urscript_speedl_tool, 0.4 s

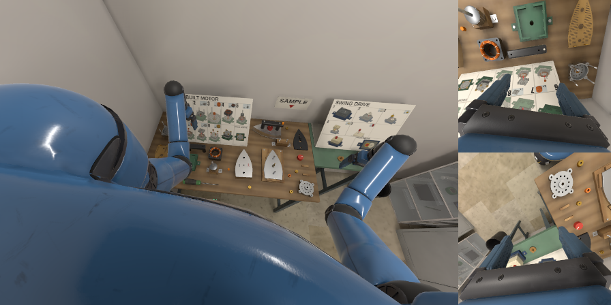R 571 691 265, 0 100 0, -91 0 42, 94. L -225 693 527, 0 100 0, -91 0 42, 94. Base. Camera 903, 0 89 45, 100 0 0

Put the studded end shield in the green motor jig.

speedl(in_tool([0.000, 0.000, 0.000, 0.00, 0.00, 0.00]), a=5) # right
rq_move(0) # right
speedl(in_tool([0.000, 0.000, 0.000, 0.00, 0.00, 0.00]), a=5) # left
rq_move(0) # left
set_base([0.063, 0.215, -0.032])
